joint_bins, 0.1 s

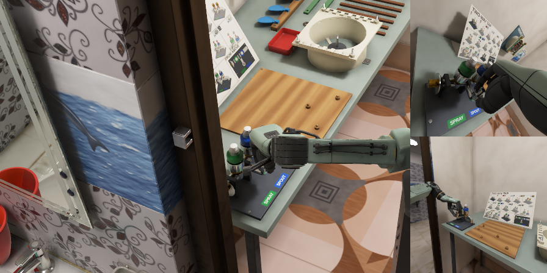R joints -106 0 105 -49 -94 75, 124 448 87, 19 9 -98, 90 38 21, 7, tips 6 37 146, 26 73 149, 8 54 76, -13 52 67. Torso joints 789. Camera -1084 283 1347, 71 18 -68, 15 -98 -10

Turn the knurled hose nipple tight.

128 128 128 128 128 128 18 128 128 128 128 129 128 128 128 128 128 128 128 128
